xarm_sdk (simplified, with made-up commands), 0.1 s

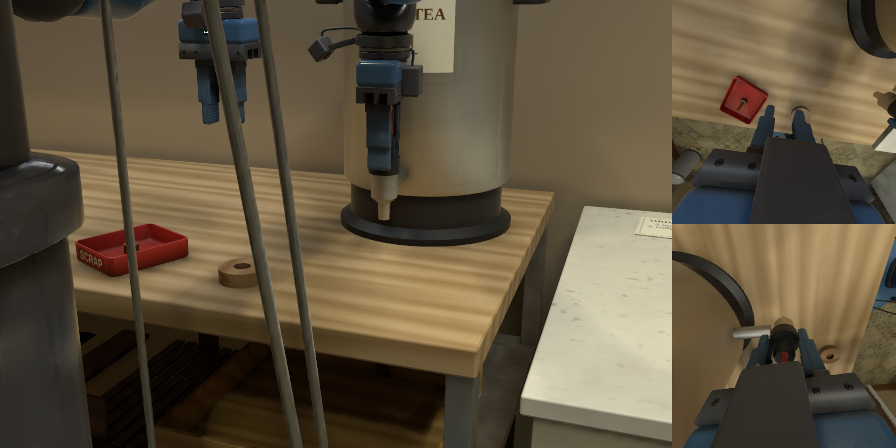R 592 -4 143, 0 0 -100, -100 -9 0, 40. L 568 211 189, 0 0 -100, -1 -100 0, 28. Base. Camera -345 -303 357, 89 35 -30, 36 -93 -1
right.set_servo_cartesian([591.7, -4.0, 143.0, -179.9, 0.0, -85.0])
right.set_gripper_position(357)
left.set_servo_cartesian([567.8, 210.7, 189.0, 179.9, 0.2, -0.5])
left.set_gripper_position(249)
base.move(0.0, 0.0, 0.0)

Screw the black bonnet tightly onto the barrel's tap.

right.set_servo_cartesian([591.5, -4.4, 142.9, -179.9, 0.0, -85.9])
right.set_gripper_position(537)
left.set_servo_cartesian([567.7, 210.5, 189.1, 179.9, 0.2, -0.5])
base.move(-0.1, -0.1, 0.0)
